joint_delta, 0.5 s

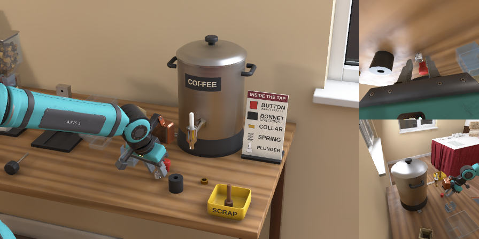R joints 48 -20 134 12 40 -25, 391 -316 828, 39 -23 -89, 50 86 0, 35. Base. Camera -1035 -530 1731, 89 9 -46, 9 -100 -2

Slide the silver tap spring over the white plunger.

R499504503497497502480 B500500500
